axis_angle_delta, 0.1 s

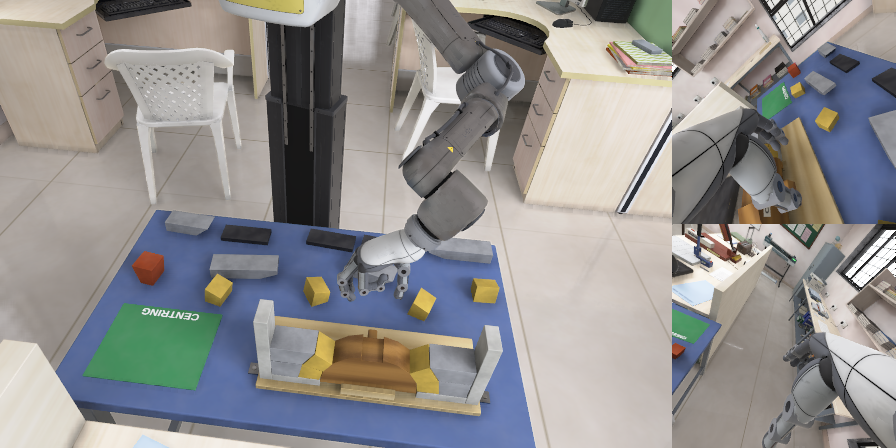R 488 -375 495, 0 0 -100, 100 0 0, 104, tips 9 -10 133, 25 112 135, 7 113 135, -11 113 131. L 571 469 135, 7 4 -100, -42 91 0, 69, tips 12 -8 134, 25 -93 135, 7 -93 136, -11 -43 71. Base. Camera 1141 606 799, -70 -27 -66, -39 92 4

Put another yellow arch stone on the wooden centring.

right position: 0.0 0.0 0.0; rotation: 0.64 0.77 0.05 0.1
left position: -1.2 -3.3 -0.8; rotation: -0.06 0.11 -0.99 14.6; gripper: 6.9; thumb: 0.0 0.0 0.0; index: 0.0 0.0 0.0; middle: 0.0 0.0 0.0; ring: 0.0 0.0 -0.1
base: 0.0 0.0 0.0
